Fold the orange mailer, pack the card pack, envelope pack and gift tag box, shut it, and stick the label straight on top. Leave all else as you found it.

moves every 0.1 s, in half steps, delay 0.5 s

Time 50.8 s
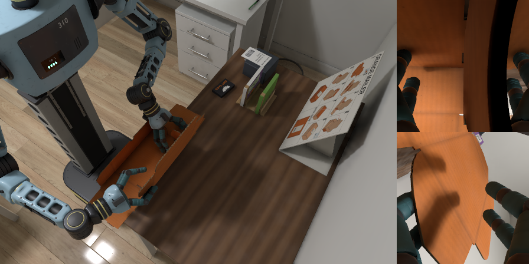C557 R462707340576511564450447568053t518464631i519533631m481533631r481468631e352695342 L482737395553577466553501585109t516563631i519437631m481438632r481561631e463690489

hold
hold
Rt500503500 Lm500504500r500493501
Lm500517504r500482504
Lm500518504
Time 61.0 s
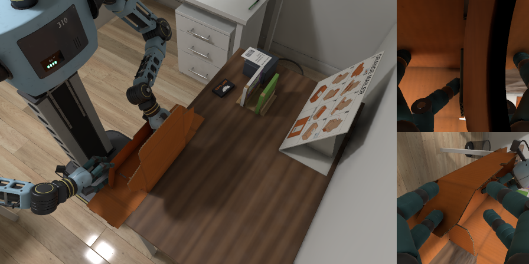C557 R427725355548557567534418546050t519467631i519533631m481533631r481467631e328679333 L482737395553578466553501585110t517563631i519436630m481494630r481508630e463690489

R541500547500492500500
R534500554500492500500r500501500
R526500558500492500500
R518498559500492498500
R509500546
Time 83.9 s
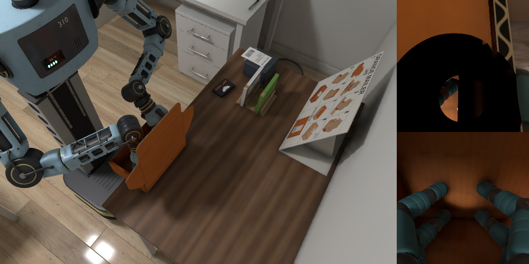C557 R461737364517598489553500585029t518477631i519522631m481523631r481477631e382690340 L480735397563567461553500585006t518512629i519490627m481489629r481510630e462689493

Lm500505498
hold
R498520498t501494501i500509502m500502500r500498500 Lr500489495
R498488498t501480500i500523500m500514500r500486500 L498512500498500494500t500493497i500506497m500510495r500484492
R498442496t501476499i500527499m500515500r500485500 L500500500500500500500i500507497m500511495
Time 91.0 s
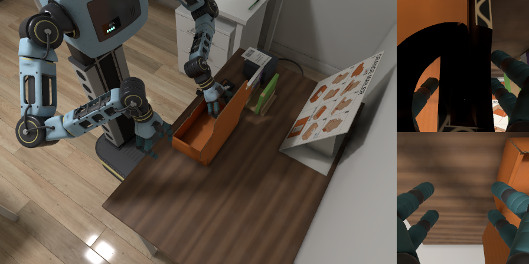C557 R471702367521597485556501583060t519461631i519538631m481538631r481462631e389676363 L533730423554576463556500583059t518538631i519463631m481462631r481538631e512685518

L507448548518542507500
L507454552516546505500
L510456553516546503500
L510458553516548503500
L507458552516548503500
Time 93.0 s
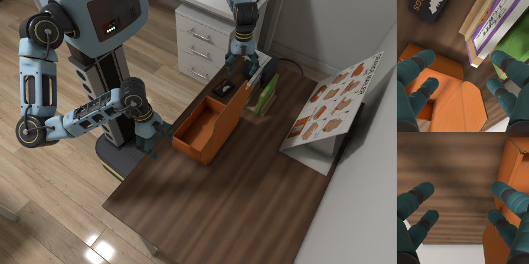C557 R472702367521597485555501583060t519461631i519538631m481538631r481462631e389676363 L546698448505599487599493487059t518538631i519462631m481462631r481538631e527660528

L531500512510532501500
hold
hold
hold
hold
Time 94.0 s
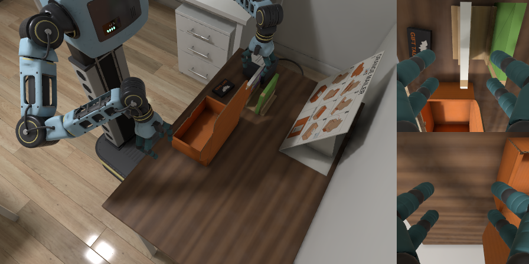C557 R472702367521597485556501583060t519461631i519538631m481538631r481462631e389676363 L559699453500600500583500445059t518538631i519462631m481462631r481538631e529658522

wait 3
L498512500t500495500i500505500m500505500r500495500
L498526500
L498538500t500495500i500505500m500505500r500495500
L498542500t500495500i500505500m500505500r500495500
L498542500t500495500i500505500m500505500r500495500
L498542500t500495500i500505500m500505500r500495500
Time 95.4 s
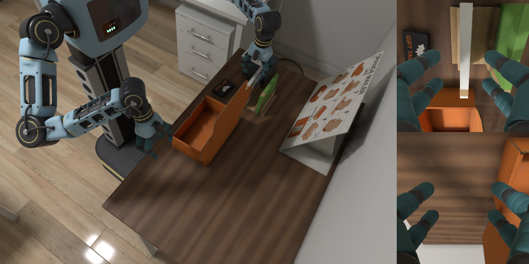C557 R472702367521597485555501583060t519461631i519538631m481538631r481462631e389676363 L559707453499600500583500445043t518529631i519470631m481470631r481530631e528660523

Lt500494500i500504500m500505500r500495500
Lt500494500i500504500m500505500r500495500
Lt500494500i500504500m500505500r500495500
Lt500494499i500504500m500505500r500495500
Lt500494499i500504500m500505500r500495500
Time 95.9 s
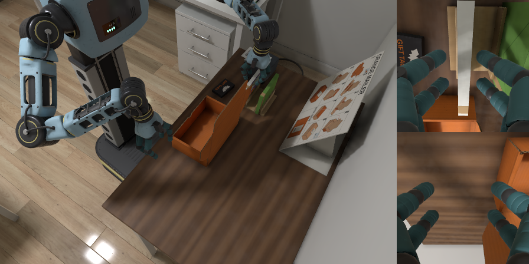C557 R472702367521597485556501583060t519461631i519538631m481538631r481462631e389676363 L559715453499600500583501445028t518520631i519476631m481476631r481523631e527663522

Lt500499500i500504500m500505500r500495500
Li500501500m500500499r500495500
Li500498500r500495500
Lm500499499r500495500
Lt500498499i500501500m500501500r500499500
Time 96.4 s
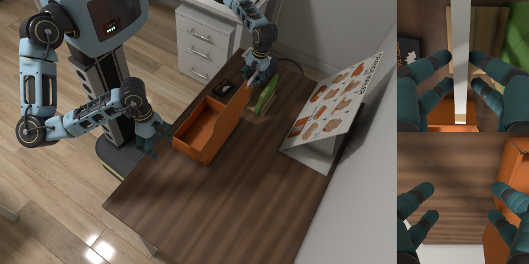C557 R472702367521597485555501583060t519461631i519538631m481538631r481462631e389676363 L559717453500600500583500445014t518512631i519481631m481483631r481516631e527663522

Lt500492496i500512496m500512496r500490495
Lt500485493i500522491m500523491r500480489
Lt500482490i500528486m500529485r500473483
Li500526487r500474485
Lt500483492m500527486r500475485
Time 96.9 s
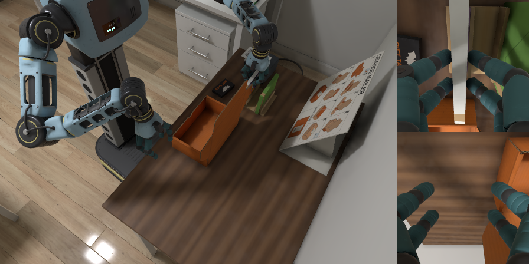C557 R472702367521597485555501583060t519461631i519538631m481538631r481462631e389676363 L559717453500600500583500445014t518512631i519482631m481482631r481511631e527663522

hold
L498484502
L498456502
L498422500
L496396500
L488392493500502498500
L468406478495502492500
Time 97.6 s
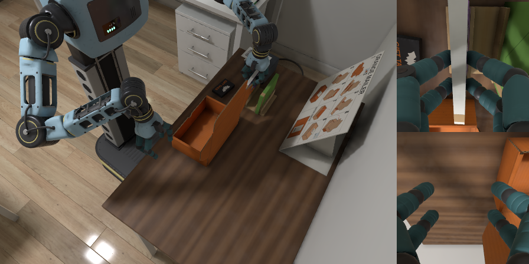C557 R472702367521597485556501583060t519461631i519538631m481538631r481462631e389676363 L559717453500600500583500445008t518509630i519485630m481485631r481509630e527663522

L445432460493502486500
L420462441489500481500
L403484428484500477500
L395498421482500475500
L390504417480500475500
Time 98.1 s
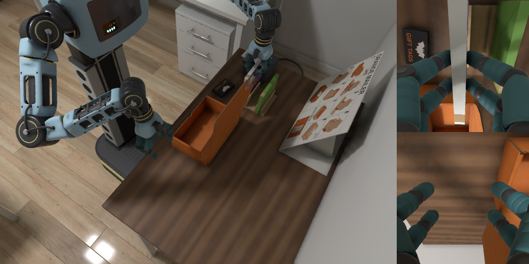C557 R472702367521597485556501583060t519461631i519538631m481538631r481462631e389676363 L558699452501600499583498444007t518509630i519485630m481485631r481509630e529658522

L390506415480502475500
L394508413480502475500
L402510408480502475500
L409516402482500477500
L417520397482500477500
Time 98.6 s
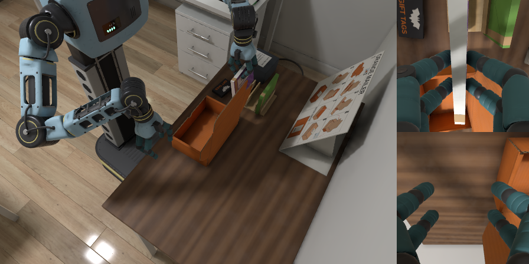C557 R471702367521597485556501583060t519461631i519538631m481538631r481462631e389676363 L541695437517598489581480445007t518509630i519485630m481485631r481509630e528661517

L425532401482500477500
L438546414485502479500
L451568433487502481500
L467588452487500485500
L480592471489500487500
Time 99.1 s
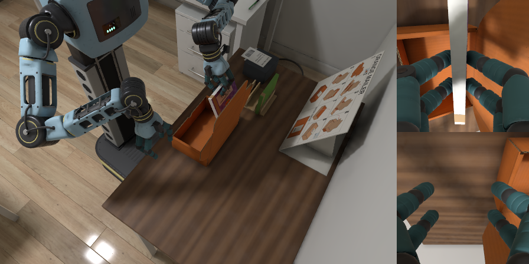C557 R471702367521597485556501583060t519461631i519538631m481538631r481462631e389676363 L522698418534592478576460449007t518509630i519485630m481485631r481509630e525667501

L489574487491502489500
L496552498491502491500
L498536504493502490500
L498530506493500490500t500484492i500526486m500528485r500476486
L498528506493500490500
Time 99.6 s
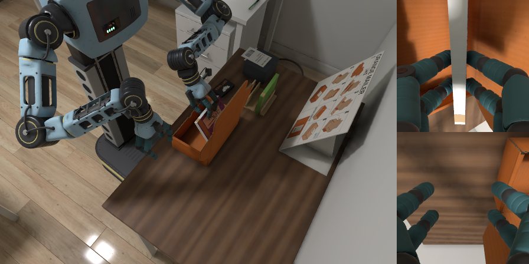C557 R471702367521597485556501583060t519461631i519538631m481538631r481462631e389676363 L513711403545584470570446453007t518509630i519485630m481485631r481509630e518673490

L498524504
L500514502496500496500
hold
L500502504
L498500504
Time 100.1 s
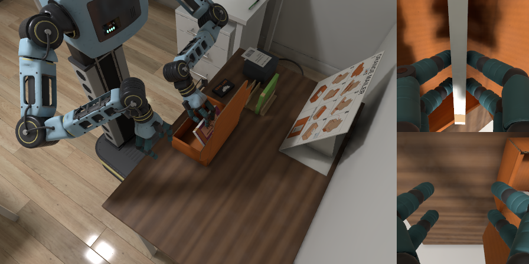C557 R471702367521597485556500583060t519461631i519538631m481538631r481462631e389676363 L512720403551579466566439455007t518509630i519485630m481485630r481509630e517676491

hold
L498498502
hold
L500500500502500502500t500491496i500515494m500516493r500486494
L504502500507500508500t500499500i500501500m500502500r500499500
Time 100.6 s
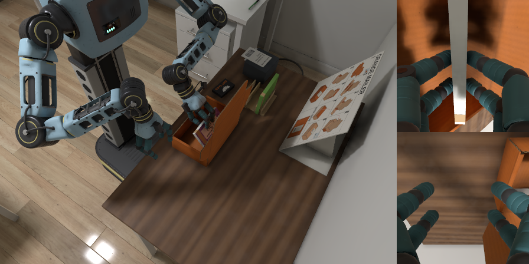C557 R471702367521597485556500583060t519461631i519538631m481538631r481462631e389676363 L512722403552578465565437456007t518509630i519485630m481485630r481509630e516677492

L504504500509500513500t500502500i500498500m500498500r500502500
L502506502511500519500t500504500i500496500m500496500r500504500
L500508502513500521500t500511500i500491500m500491500r500511500
L498512502513500521500t500525500i500477500m500477499r500524500
L496512502515500521500t500529500i500472500m500472499r500529500
L496514504516500523500t500521500i500478500m500479500
L496516504516500525500
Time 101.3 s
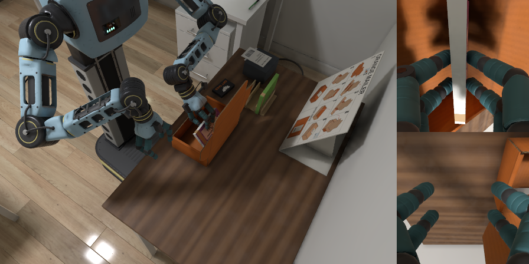C557 R471702367521597485556500583060t519461631i519538631m481538631r481462631e389676363 L512723403548581468567442454012t518511630i519483631m481483631r481511631e516676491

L498518504516500525500
L500520502516500525500
L500522502516500523500
L498522502515500521500
L498520502513500519500
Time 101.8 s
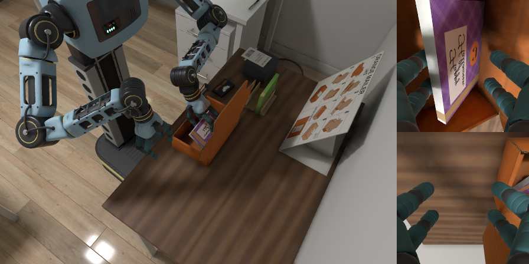C557 R471702367521597485556500583060t519461631i519538631m481538631r481462631e389676363 L512726403535591477575458449069t518541631i519455631m481456631r481540631e516676489

L498518504511500517500i500501500m500501500
L498518504509500513500i500504500m500503500
L498518504507500512500
L496516504507500510500m500503500
L496512504505500510500i500502500
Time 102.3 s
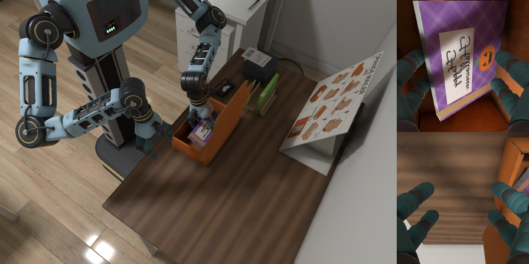C557 R471702367521597485556501583060t519461631i519538631m481538631r481462631e389676363 L512730403520597487581477446074t518542631i519453631m481453631r481543631e514676486

L496502504505500508500
L498484504504500506500
L500452502504500504500
L500426504502500504500
L502410506502500506500
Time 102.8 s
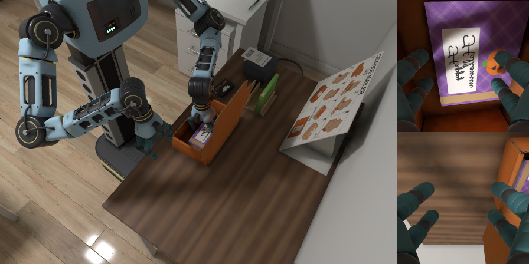C557 R471702367521597485556501583060t519461631i519538631m481538631r481462631e389676363 L511734404510599493582488444070t518542631i519456631m481456631r481543631e513676484

L505406518504500506500
L508404536505500508500
L516406557507500508500
L525410577507500508500e550458553
L538418590e559442570
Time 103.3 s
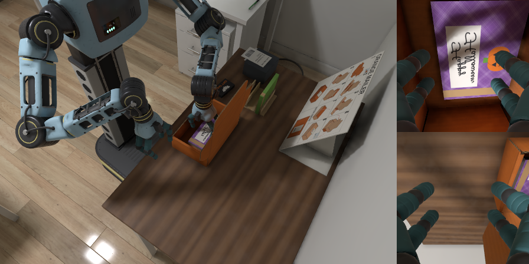C557 R471702367521597485555500583060t519461631i519538631m481538631r481462631e389676363 L511727404506600496583492444070t518542631i519457631m481457631r481543631e515673483

L554432597504500506500e558440582
L569444600
L579454601
L585458601
L587462601502502500500
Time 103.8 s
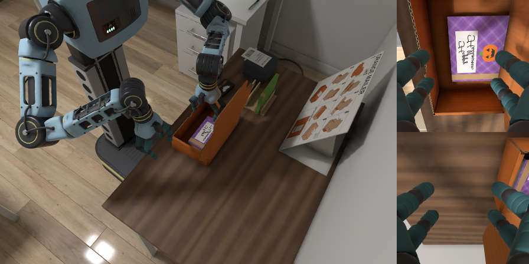C557 R471702367521597485555500583060t519461631i519538631m481538631r481462631e389676363 L513709413502600498583497444069t518543631i519457631m481457631r481543631e523666490

L589464598
L592466592
L597476574
L605490547
L613506519502500500500
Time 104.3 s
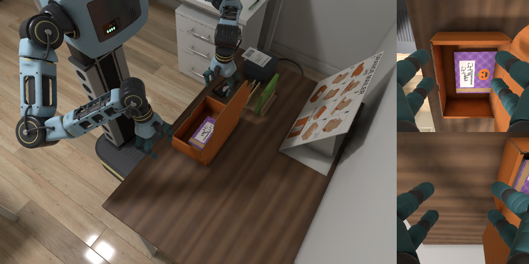C557 R471702367521597485555500583060t519461631i519538631m481538631r481462631e389676363 L528698432500600499583500444069t518543631i519457631m481457631r481543631e530658510

L620518496
L623526482
L627528476500502498500
L609526479
L569518487
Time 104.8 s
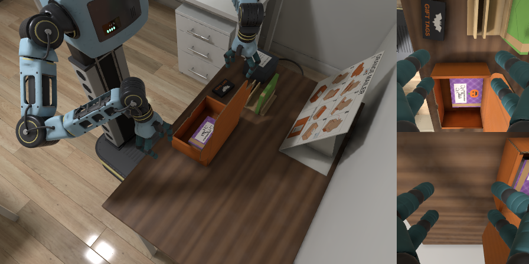C557 R471702367521597485555501583060t519461631i519538631m481538631r481462631e389676363 L547693447500600500582500443069t518543631i519457631m481457631r481543631e531654520

hold
hold
L500498500
hold
L498500500t500495500i500505500m500504500r500495500
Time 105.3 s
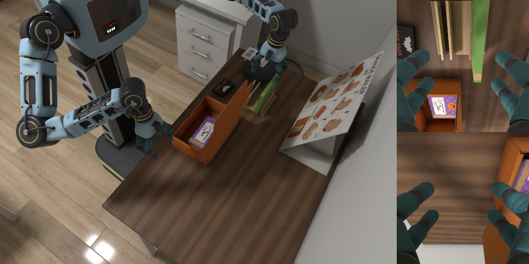C557 R472702367521597485556501583060t519461631i519538631m481538631r481462631e389676363 L572698444498600500582502442069t518543631i519457631m481457631r481543631e532652507

L498512498m500505500
L498526498500498498500t500495500i500505500r500495500
L498536498t500495500i500505500m500505500r500495500
L498540498t500495500i500505500m500505500r500495500
L496542498t500495500i500505500m500505500r500495500
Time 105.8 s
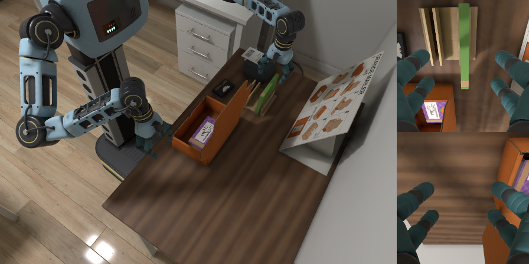C557 R471702367521597485556501583060t519461631i519538631m481538631r481462631e389676363 L574699444499600500582501442069t518542631i519457631m481457631r481543631e532652507

L496542500500498500500t500495500i500505500m500505500r500495500
L496544500t500495500i500505500m500505500r500495500
L498544500500498498500t500495500i500505500m500505500r500495500
L498542498t500495500i500505500m500505500r500495500
L498542498500498498500t500495500i500505500m500505500r500495500
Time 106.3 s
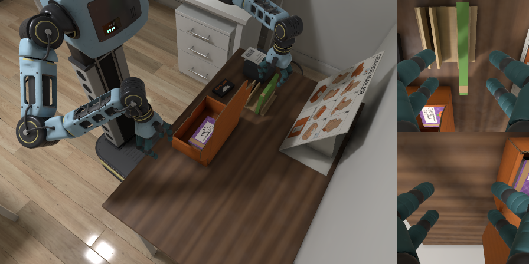C557 R471702367521597485556501583060t519461631i519538631m481538631r481462631e389676363 L574705443500600500582500443054t518534631i519464631m481464631r481536631e531654506

L496530498t500495500i500505500m500505500r500495500
L498516500t500495500i500505500m500505500r500495500
Lt500495500i500505500m500506500r500495500
L498500502t500495500i500505500m500506500r500495500
Lt500495500i500505500m500506500r500495500
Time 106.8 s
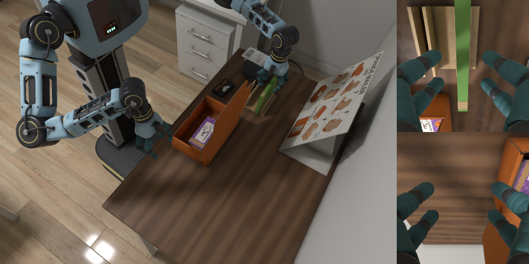C557 R471702367521597485556501583060t519461631i519538631m481538631r481462631e389676363 L574714443500600500583500444040t518527631i519471631m481471631r481529631e530658505

Lt500495500i500505500m500506500r500495500
Lt500495500i500505500m500506500r500495500
Lt500495500i500505500m500506500r500495500
Lt500495500i500505500m500506500r500495500
Lt500495500i500505500m500506500r500495500
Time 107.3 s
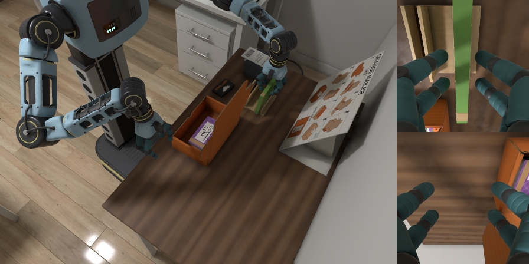C557 R471702367521597485555501583060t519461631i519538631m481538631r481462631e389676363 L574717442501600500583500444025t518519631i519478631m481478631r481522631e529659505

Lt501500500i500505500m500501499r500495500
Li500500499m500500499r500495500
Lt500495498i500505498m500508497r500496498
Lt500487495i500516493m500519492r500486493
Lt500481491i500526487m500528486r500476487
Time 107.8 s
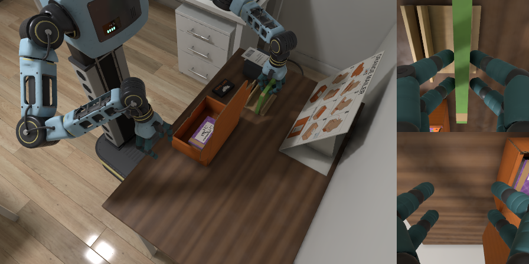C557 R471702367521597485556501583060t519461631i519538631m481538631r481462631e389676363 L574717442501600500583500444012t518513631i519485631m481485632r481515631e529659505

Lt500480490i500529485m500530484r500473485
L498484502t500481490i500528485r500474485
L498452502
L496418502
L494392502e512458507
L480390507498500498500e511462521
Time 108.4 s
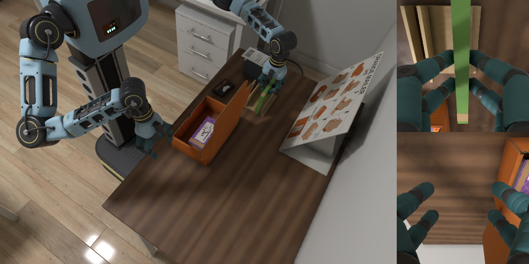C557 R472702367521597485556501583060t519461631i519538631m481538631r481462631e389676363 L574717442501600500583500444007t519511631i519487631m481488631r481512630e529659505

L457408519496500494500e509472548
L426436533491500489500
L399466547489500485500
L381486550487500483500
L372498536487500483500
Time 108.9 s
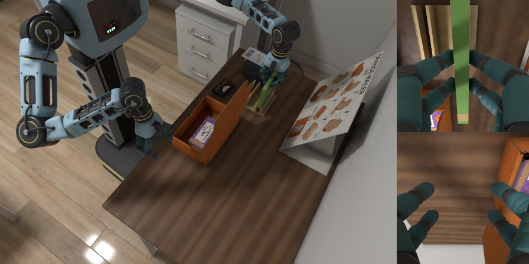C557 R472702367521597485555501583060t519461631i519538631m481538631r481462631e389676363 L573702443501600500583499444007t519510630i519487631m481488631r481512630e531653507

L376502504489500485500
L387504461489500485500
L397504423489500485500
L405504400489500485500
L409504390487502485500
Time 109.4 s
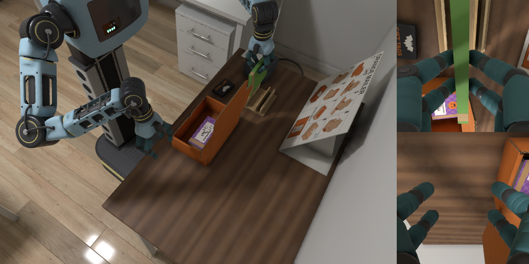C557 R471702367521597485555501583060t519461631i519538631m481538631r481462631e389676363 L555694450513599492582485445007t519510630i519487631m481488631r481512630e529653527

L410506388487502483500
L410510386485502481500
L414514385485500479500
L418522387482500477500
L425534395482500477500
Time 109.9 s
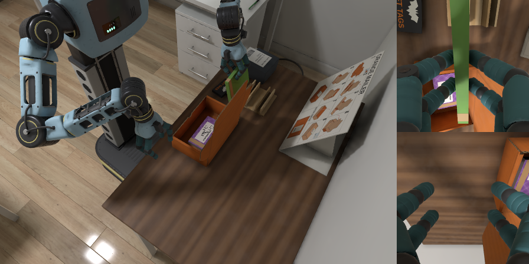C557 R472702367521597485556501583060t519461631i519538631m481538631r481462631e389676363 L535696436524596485580471447007t519510630i519487631m481488631r481512630e529658519

L436552408482500477500
L451576429485502479500
L467582454487502481500
L480570477489502485500
L489550493489502489500
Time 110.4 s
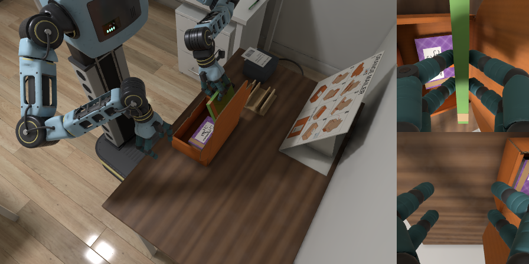C557 R471702367521597485556501583060t519461631i519538631m481538631r481462631e389676363 L519699412538589476574455450007t519510630i519487631m481488631r481512630e526663496

L496536502491500491500t499482491i501528484m501528484
L498530504493500492500
L498530504493500492500
L498524504493500492500
L500516504
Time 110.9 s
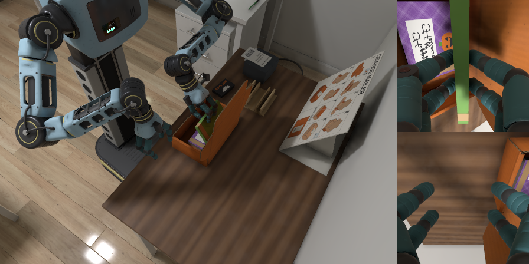C557 R471702367521597485556501583060t519461631i519538631m481538631r481462631e389676363 L513713402549582469568442454007t519510630i519487631m481488631r481512630e520669488

L500506504
hold
hold
hold
hold
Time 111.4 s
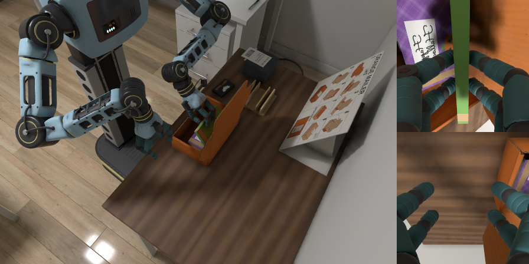C557 R471702367521597485556500583060t519461631i519538631m481538631r481462631e389676363 L513718402553577465564437457007t518510630i519487631m481488631r481512630e519672489

hold
L500498504
Li501528484m501528484r501474484
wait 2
L502502502504500506500t500486493i501523488m501523488r501478488
L504504500509500513500t500494498i500509497m500509497r500491497
L504506500513500519500t500501500i500499500m500499500r500501500
L502508500513500521500t500503500i500497500m500497500r500503500
L498510502513500521500t500505500i500496499m500496499r500505500
L498512504513500521500t500517500i500485499m500486499r500517500
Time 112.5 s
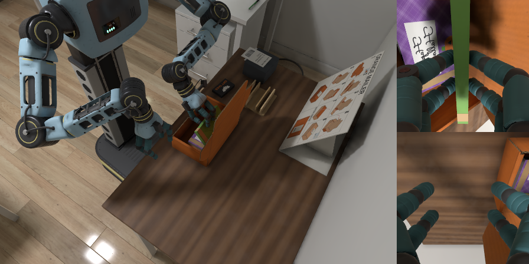C557 R471702367521597485555500583060t519461631i519538631m481538631r481462631e389676363 L513719402553577465564437457007t518510630i519487631m481488631r481511630e519672489

L496512504513500521500t500528500i500473499m500473499r500528500
L496514504516500523500t500525500i500475500r500525500
L496518502516500525500
L498520502516500527500m500493500
L500522502516500525500
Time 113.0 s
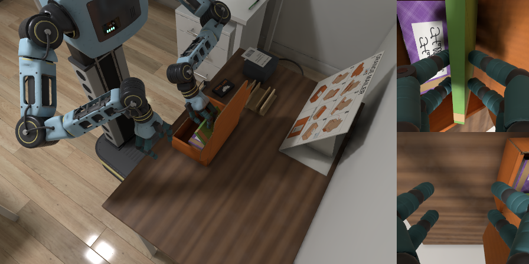C557 R471702367521597485556500583060t519461631i519538631m481538631r481462631e389676363 L513721402543586472572449452016t518515631i519483631m481483631r481515630e519671488

L498522502516500523500
L498520502513502519500
L498520504511500517500
L498520504509500515500i500501500
L496520504507500514500
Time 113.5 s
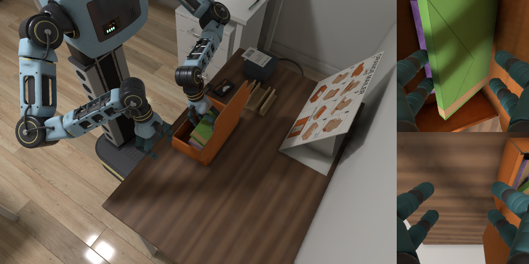C557 R471702367521597485556500583060t519461631i519538631m481538631r481462631e389676363 L512724402527594482579467448070t518542631i519456631m481457631r481542631e518671486

L496518504507500512500
L496514504507500510500
L496504504505500508500
L496492504504500506500
L498464504504500506500
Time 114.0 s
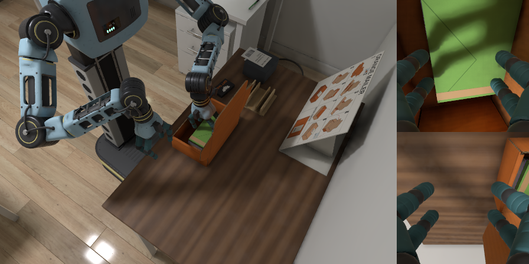C557 R471702367521597485556500583060t519461631i519538631m481538631r481462631e389676363 L512729403515599491582483445071t518543631i519456631m481457631r481542631e516672483

L502436504504500506500
L505414512504500506500
L508406524504500506500
L511406547505500508500
L517412569505500510500
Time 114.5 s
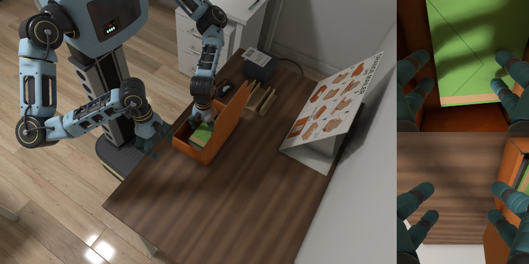C557 R471702367521597485556500583060t519461631i519538631m481538631r481462631e389676363 L511731403508600495583490445070t518543631i519456631m481457631r481542631e516672482

L526430590501502512500
L533454604497504512500
L544486613489506515500
L548512619483508517500
L554528623479508519500
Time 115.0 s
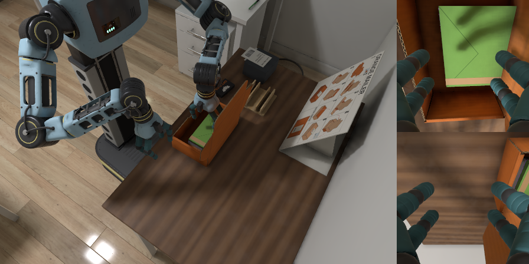C557 R471702366521597485555500583060t519461631i519538631m481538631r481462631e389676363 L512714407504600497583495444070t518543631i519456631m481457631r481542631e521666486

L554536625477510522500
L556538625477510520500
L554540625477510520500
L554540625477508520500
L554540623477508520500
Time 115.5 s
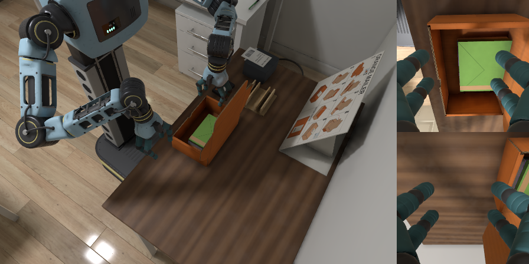C557 R471702367521597485555500583060t519461631i519538631m481538631r481462631e389676363 L520708428494599491581499442070t518543631i519456631m481457631r481542631e526667512

L556538623475508520500
L554536617477508518500
L540524584483506511500
L521514547
L507504518
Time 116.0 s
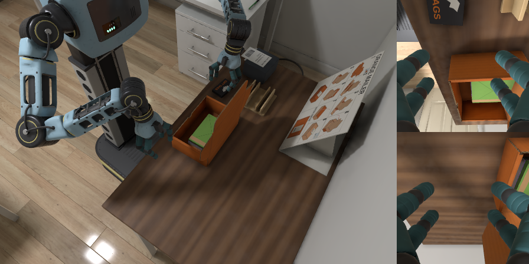C557 R471702367521597485555500583060t519461631i519538631m481538631r481462631e389676363 L530716452479595476577500436070t518543631i519456631m481457631r481542631e521660542

hold
hold
hold
L481520481t500507500i500494500m500494499r500507500
L463540460m500494499
